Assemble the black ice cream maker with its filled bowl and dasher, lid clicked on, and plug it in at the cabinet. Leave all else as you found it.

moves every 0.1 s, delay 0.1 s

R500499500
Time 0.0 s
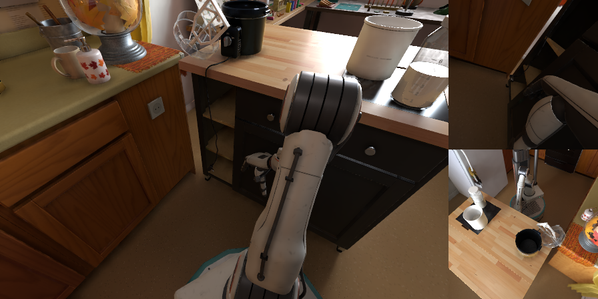C544 R538694399500600500453500588136t521485675i530648677m506649678r482650673l460647646e538544320 E471545

E510498
E536492
E567484
E592478
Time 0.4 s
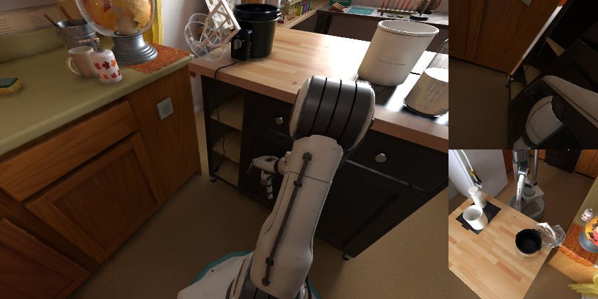C543 R558695394500600500464500593136t521485675i530648677m506649678r482650673l460647646e549544314 E478543

E596477
E578481
hold
hold
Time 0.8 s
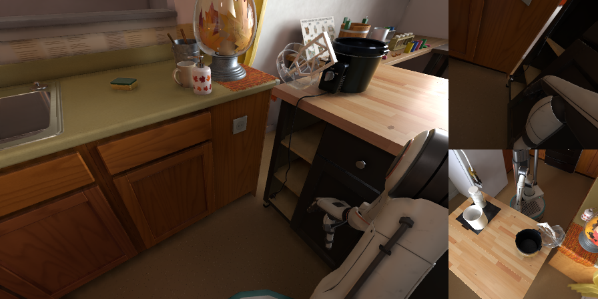C538 R607696366500600500496500600136t521485675i530648677m506649678r482650673l460647646e573546294 E497539

hold
hold
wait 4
Ri501500500r500493501l500499500
Ri502500500m501500500r500461498l502479508
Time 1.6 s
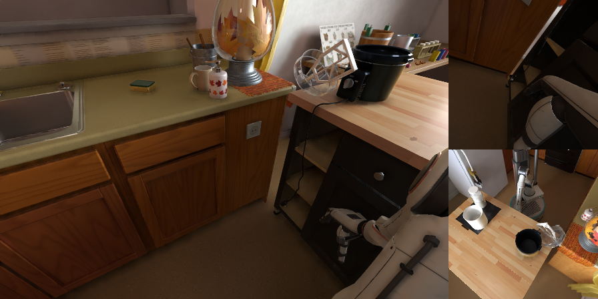C537 R613696361500600500500500600136t521485675i530648677m506649678r482650673l460647646e575546291 E500538

Ri503500500m503500500r502417467l507436502
Rr503419431l510413468
Rm502500500r503455427l507435435
Rr501490461l503476441
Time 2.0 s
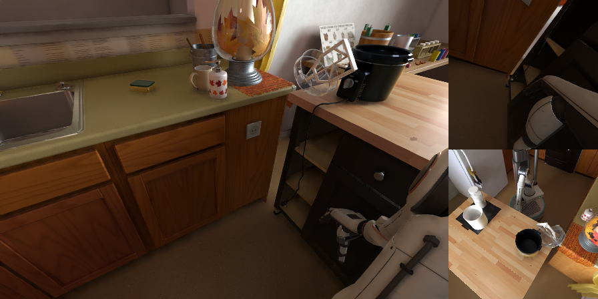C537 R613696361500600500500500600136t521484675i533648677m508649678r484558621l469564632e575546291 E500538

Rr501500491l500500470
Ri501500500r500500497l500502493
Rl501500497 B500502498
Rr500500497 B501508491
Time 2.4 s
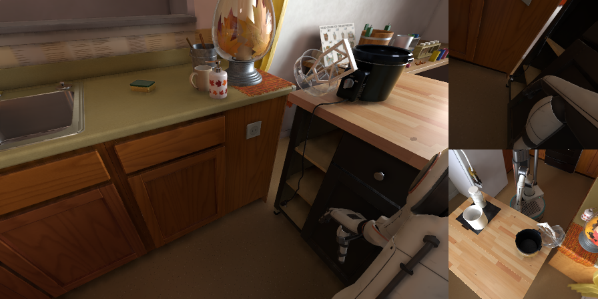C537 R613696361500600500500500600136t521484675i533648677m509649678r486556599l469555587e575546291 E500538

Rr500500498 B503518479
B506528466
B508538455
Rr500501499 B510547445
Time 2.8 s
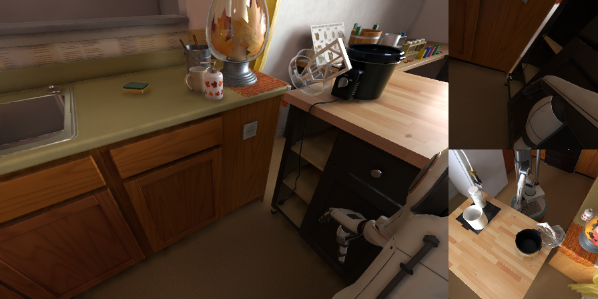C537 R613697361500600500500500600136t521484675i534648677m509649678r486556595l470555585e575546291 E500538

B512553437
B514558430
B515561425
B515563423
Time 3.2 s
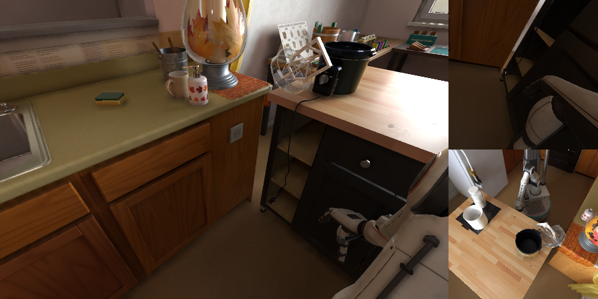C537 R613696361500600500500500600136t521484675i534648677m509649678r486557594l470555585e575546291 E500538

B515564422
B515562425
B514558431
B512552437
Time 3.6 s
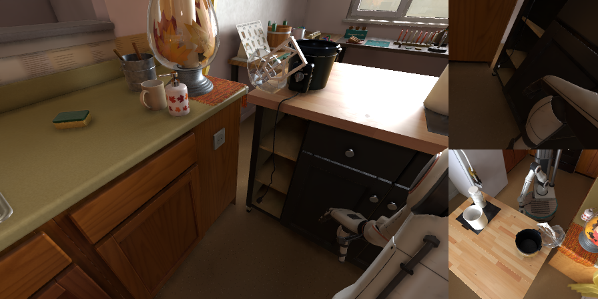C537 R613696361500600500500500600136t521484675i534648677m509649678r486557594l470555585e574546291 E500538

B510546443
B508537455
B506528466
B504518478
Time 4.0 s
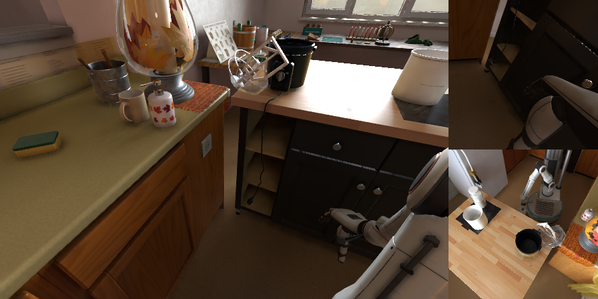C537 R613696361500600500500500600136t521484675i534648677m509649678r486557594l470555585e575546291 E500538

B501508490
hold
R500500499
hold
